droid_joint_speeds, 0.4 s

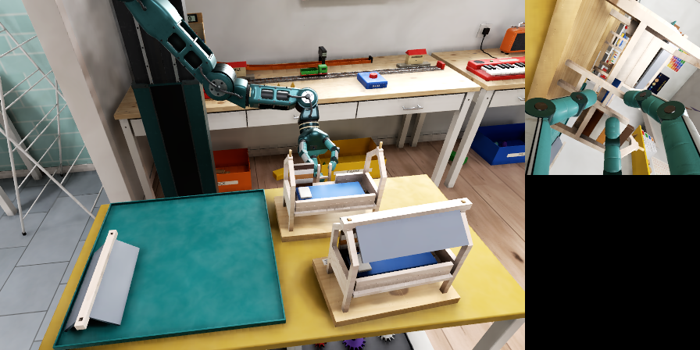R joints -82 30 53 -44 -79 89, 364 457 97, 99 1 -12, 12 -1 99, 35, tips 0 -30 153, 21 12 156, -21 12 155. Torso joints 751. Base. Camera 1043 250 619, -79 5 -61, 9 99 -4

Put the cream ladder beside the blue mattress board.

[0.03, 0.04, -0.15, -0.02, 0.10, 0.06, 0.86, 0.000, 0.000, 0.000, 0.000, 0.000, 0.000, 0.000, 0.000, 0.000, 0.000, 0.000, 0.000, 0.000]
